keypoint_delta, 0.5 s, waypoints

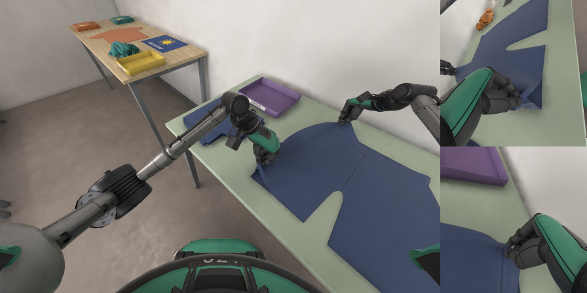R 517 424 465, 0 100 0, 5 0 100, 0, tips 17 34 124, 21 50 126, 3 47 125, -13 47 121, -28 49 110. L 132 410 257, 0 100 -1, -97 0 24, 0, tips 16 -44 125, 21 -57 125, 3 -49 126, -12 -46 122, -28 -49 109. Base. Head 0 46. Camera 1299, 0 79 61, 100 0 0

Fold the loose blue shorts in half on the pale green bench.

R502496497t505544475i497474486m503488493r500501500l500500500 L504488495500499501500499500t505455472i499524488m503515492r500500500l500500499 B500500500 E500500
